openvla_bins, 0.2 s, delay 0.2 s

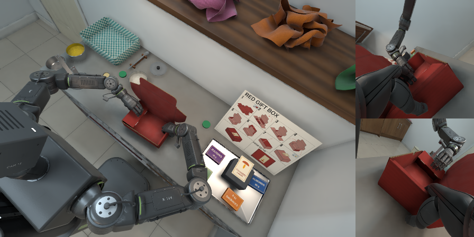R -57 91 1000, -9 40 91, -85 -52 14, 26, tips 13 20 104, 17 59 105, 3 59 105, -10 59 103, -23 61 92. L -248 -35 984, 15 56 81, -78 -43 45, 53, tips 13 -6 105, 18 -72 105, 3 -72 105, -11 -73 102, -23 -74 92. Base. Camera 967, 8 -40 -91

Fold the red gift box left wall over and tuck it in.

128 128 128 128 128 128 83 128 128 128 128 128 128 128 128 128 128 128 128 128 128 128 128 129 130 133 122 131 167 128 128 128 128 128 128 128 128 128 128 128 128 128 128 128 128 128 128
